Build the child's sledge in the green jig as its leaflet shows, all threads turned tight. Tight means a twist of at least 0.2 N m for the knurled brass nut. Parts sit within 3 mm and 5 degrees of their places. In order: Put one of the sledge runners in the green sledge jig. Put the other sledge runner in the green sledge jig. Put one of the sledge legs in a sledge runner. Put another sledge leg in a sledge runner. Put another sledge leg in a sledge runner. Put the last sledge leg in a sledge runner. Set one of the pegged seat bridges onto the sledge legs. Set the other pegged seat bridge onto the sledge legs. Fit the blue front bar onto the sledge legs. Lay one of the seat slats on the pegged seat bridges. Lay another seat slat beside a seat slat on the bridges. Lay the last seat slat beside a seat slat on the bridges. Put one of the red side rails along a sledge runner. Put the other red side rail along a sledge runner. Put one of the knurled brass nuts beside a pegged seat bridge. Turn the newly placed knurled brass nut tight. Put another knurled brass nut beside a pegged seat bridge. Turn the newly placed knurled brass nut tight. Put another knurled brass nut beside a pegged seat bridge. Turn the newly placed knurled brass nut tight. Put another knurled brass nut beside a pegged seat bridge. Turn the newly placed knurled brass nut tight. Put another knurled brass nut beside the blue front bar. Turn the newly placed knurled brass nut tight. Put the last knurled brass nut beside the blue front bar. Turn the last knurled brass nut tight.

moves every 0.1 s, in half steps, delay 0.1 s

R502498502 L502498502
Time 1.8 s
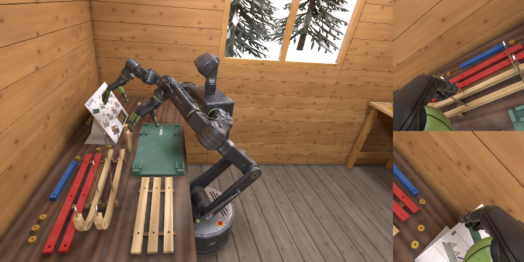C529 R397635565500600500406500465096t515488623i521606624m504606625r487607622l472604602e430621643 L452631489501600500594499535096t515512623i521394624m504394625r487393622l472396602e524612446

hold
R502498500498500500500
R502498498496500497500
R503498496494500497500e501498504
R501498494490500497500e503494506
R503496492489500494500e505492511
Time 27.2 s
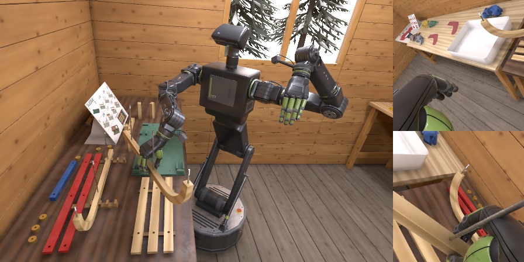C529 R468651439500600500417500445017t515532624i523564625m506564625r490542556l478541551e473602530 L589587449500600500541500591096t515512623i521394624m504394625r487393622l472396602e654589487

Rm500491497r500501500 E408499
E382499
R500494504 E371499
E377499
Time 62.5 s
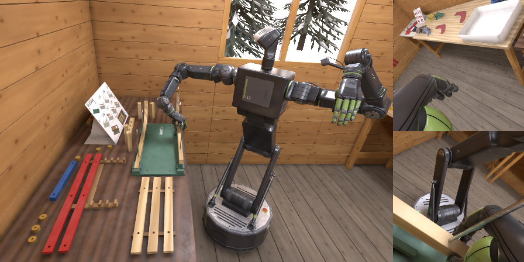C529 R486687588500600503599500511017t515530624i523562625m506562625r490543556l478542551e485606643 L638587454500600500541500591096t515512623i521394624m504394625r487393622l472396602e704589491

R502508502
R502506500
hold
hold
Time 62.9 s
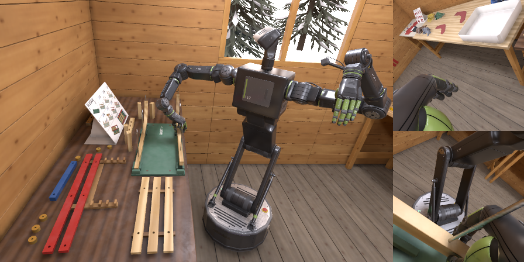C529 R486689588500600503599500511017t515530624i523562625m506562625r490543556l478542551e485607642 L638587454500600500541500591096t515512623i521394624m504394625r487393622l472396602e704589491

hold
hold
hold
R504494500
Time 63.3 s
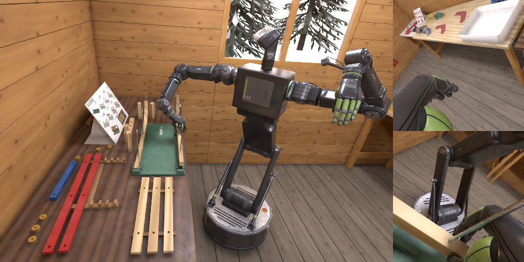C529 R486689588500600503599500511017t515530624i523562625m506562625r490543556l478542551e485607642 L638587454500600500541500591096t515512623i521394624m504394625r487393622l472396602e704589491

hold
hold
R502496500
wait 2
R500502502
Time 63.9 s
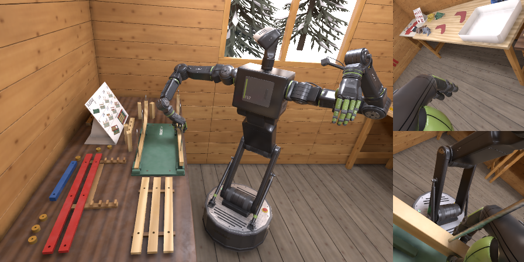C529 R486689588500600503599500511017t515530624i523562625m506562625r490543556l478542551e485607642 L638587454500600500541500591096t515512623i521394624m504394625r487393622l472396602e704589491

R500508502500500498500
R500510502500502498500
R502510502500502498500
R502510502
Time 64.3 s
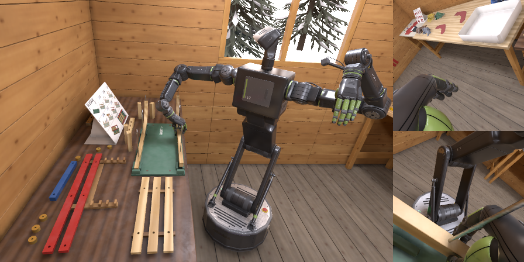C529 R486691588501600503599499510017t515530624i523562625m506562625r490543556l478542551e484609641 L638587454500600500541500591096t515512623i521394624m504394625r487393622l472396602e704589491

R502508500
R500504498500502500500
R500502500
R500500500500504500500
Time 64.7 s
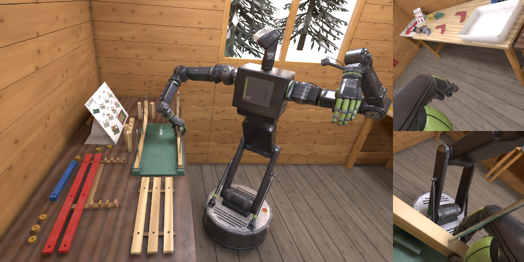C529 R486694588501600503600498509017t515530624i523562625m506562625r490543556l478542551e484610640 L638587454500600500541500591096t515512623i521394624m504394625r487393622l472396602e704589491

R498498500
R498496500498504502500
R500498500
R504498502500500500500
